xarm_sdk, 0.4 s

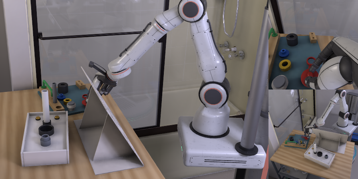R 608 -241 55, 50 2 -87, 4 -100 0, 3, tips 22 48 177, 22 82 178, 9 62 106, -14 57 93, -31 56 84. Base. Camera 402 1439 886, -1 -91 -42, -100 -1 4
arm.set_servo_cartesian([608.1, -241.2, 54.7, 179.9, -29.8, 2.1])
arm.set_gripper_position(17)
arm.move_thumb(21.9, 48.0, 177.1)
arm.move_index(22.4, 82.4, 178.3)
arm.move_middle(9.1, 61.7, 105.8)
arm.move_ring(-14.0, 57.5, 93.3)
arm.move_little(-30.6, 55.7, 84.3)
base.move(0.0, 0.0, 0.0)

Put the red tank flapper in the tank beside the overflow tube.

arm.set_servo_cartesian([609.0, -241.5, 60.1, 179.9, -29.7, 2.2])
arm.set_gripper_position(4)
arm.move_thumb(21.8, 57.7, 173.8)
arm.move_index(24.4, 68.2, 175.2)
arm.move_middle(9.1, 61.1, 99.1)
arm.move_ring(-14.0, 57.5, 87.7)
arm.move_little(-29.3, 56.9, 79.3)
base.move(0.0, 0.1, 0.0)
